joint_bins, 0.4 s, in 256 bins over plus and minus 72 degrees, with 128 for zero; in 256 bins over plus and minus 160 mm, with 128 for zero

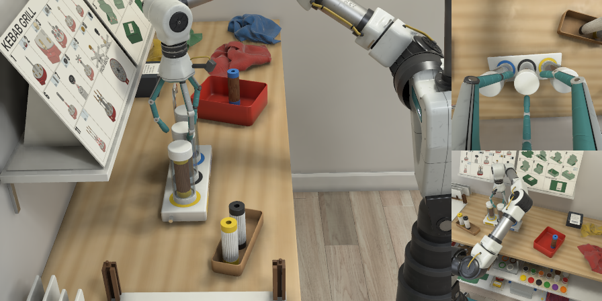R joints 131 22 -124 69 -54 85 158, 633 -86 186, 0 0 -100, 53 85 -1, 68, tips 0 -41 199, 35 20 200, -35 20 199. Torso joints 270. Base. Camera 401 1331 1042, 8 -84 -54, -100 -6 -5

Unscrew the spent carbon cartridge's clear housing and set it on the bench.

128 128 128 128 128 128 128 98 128 129 128 127 128 128 129 127 128 128 128 128 128
